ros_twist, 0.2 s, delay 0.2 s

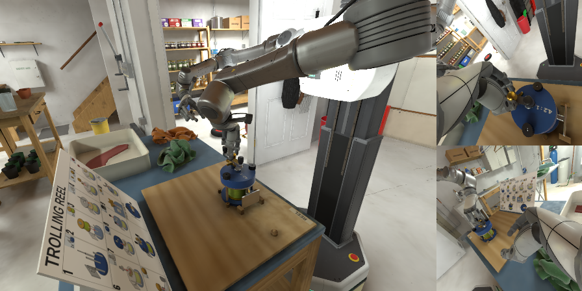R 537 -301 212, -41 71 -57, 87 50 0, 21, tips 14 25 134, 17 77 135, 7 47 80, -11 44 71. L 542 12 169, -1 0 -100, 68 74 -1, 21, tips 15 -31 134, 26 -67 135, 7 -68 135, -11 -44 71. Base. Camera 852 558 498, -39 -82 -43, -89 44 -4

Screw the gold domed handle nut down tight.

right_twist: {linear: {x: 0.001, y: -0.002, z: -0.002}, angular: {x: 0.00, y: 0.00, z: 0.00}}
right_gripper: {position: 0.021}
right_thumb: {thumb_x: 0.000, thumb_y: 0.000, thumb_z: 0.000}
right_index: {index_x: 0.000, index_y: 0.000, index_z: 0.000}
right_middle: {middle_x: 0.000, middle_y: 0.000, middle_z: 0.000}
right_ring: {ring_x: 0.000, ring_y: 0.000, ring_z: 0.000}
left_twist: {linear: {x: 0.002, y: -0.003, z: 0.000}, angular: {x: 0.03, y: 0.02, z: -1.77}}
left_gripper: {position: 0.004}
left_thumb: {thumb_x: 0.002, thumb_y: -0.006, thumb_z: 0.000}
left_index: {index_x: 0.000, index_y: 0.000, index_z: 0.000}
left_middle: {middle_x: 0.000, middle_y: 0.003, middle_z: -0.005}
left_ring: {ring_x: 0.000, ring_y: 0.000, ring_z: -0.011}
cmd_vel: {linear: {x: 0.000, y: 0.000}, angular: {z: 0.00}}
